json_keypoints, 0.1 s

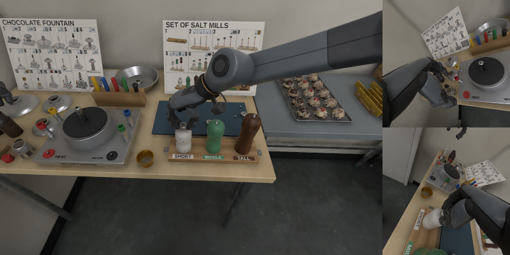R 490 24 997, 0 1 -100, 28 96 1, 17, tips 17 29 123, 25 63 125, 6 62 125, -14 43 57. L 439 444 1107, 0 1 -100, -88 -47 -1, 60, tips 16 -8 124, 27 -85 125, 6 -85 125, -13 -40 66. Base. Head 0 49. Camera 129 0 1394, 66 0 -75, 0 -100 0
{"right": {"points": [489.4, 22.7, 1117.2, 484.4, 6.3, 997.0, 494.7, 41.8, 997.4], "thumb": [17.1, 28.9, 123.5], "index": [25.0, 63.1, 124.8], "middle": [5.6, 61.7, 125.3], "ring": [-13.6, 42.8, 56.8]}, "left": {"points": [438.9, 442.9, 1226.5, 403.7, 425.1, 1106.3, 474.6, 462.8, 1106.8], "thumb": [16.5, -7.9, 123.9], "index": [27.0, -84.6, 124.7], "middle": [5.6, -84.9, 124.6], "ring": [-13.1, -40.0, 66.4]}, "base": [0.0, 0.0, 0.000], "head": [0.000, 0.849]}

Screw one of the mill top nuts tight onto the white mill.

{"right": {"points": [489.4, 24.1, 1115.6, 486.5, 14.3, 995.5, 492.9, 36.3, 995.7], "thumb": [17.1, 29.8, 123.0], "index": [25.0, 62.6, 124.3], "middle": [5.6, 60.7, 124.3], "ring": [-13.4, 42.4, 56.7]}, "left": {"points": [438.6, 443.3, 1226.5, 403.4, 425.4, 1106.3, 474.3, 463.2, 1106.8], "thumb": [16.4, -8.1, 123.9], "index": [27.2, -84.8, 124.7], "middle": [5.6, -85.4, 124.6], "ring": [-13.1, -39.9, 66.6]}}
